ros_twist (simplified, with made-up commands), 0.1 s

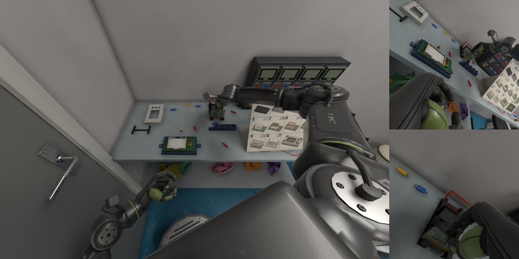R 575 -414 74, 5 -2 -100, 89 -45 5, 0, tips 15 40 124, 24 54 125, 7 55 125, -10 40 61, -21 39 56. L 258 -46 116, -27 -94 -19, -94 22 25, 10, tips 17 -29 106, 18 -65 108, 6 -43 74, -10 -40 66, -21 -39 60. Base. Head -25 49. Camera 92 -35 596, 59 -27 -76, -42 -91 0

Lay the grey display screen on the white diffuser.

right_twist: {linear: {x: 0.000, y: 0.001, z: 0.070}, angular: {x: 0.00, y: 0.00, z: 0.00}}
right_gripper: {position: 0.000}
right_thumb: {thumb_x: 0.000, thumb_y: 0.000, thumb_z: 0.000}
right_index: {index_x: 0.000, index_y: 0.000, index_z: 0.000}
right_middle: {middle_x: 0.000, middle_y: 0.000, middle_z: 0.000}
right_ring: {ring_x: 0.000, ring_y: 0.000, ring_z: 0.000}
right_little: {little_x: 0.000, little_y: 0.000, little_z: 0.000}
left_twist: {linear: {x: 0.000, y: 0.000, z: 0.000}, angular: {x: 0.00, y: 0.00, z: 0.00}}
left_gripper: {position: 0.010}
left_thumb: {thumb_x: 0.000, thumb_y: 0.000, thumb_z: 0.000}
left_index: {index_x: 0.000, index_y: 0.000, index_z: 0.000}
left_middle: {middle_x: 0.000, middle_y: 0.000, middle_z: 0.000}
left_ring: {ring_x: 0.000, ring_y: 0.000, ring_z: 0.000}
left_little: {little_x: 0.000, little_y: 0.000, little_z: 0.000}
cmd_vel: {linear: {x: 0.000, y: 0.000}, angular: {z: 0.00}}
head: {pan: 0.00, tilt: 0.00}
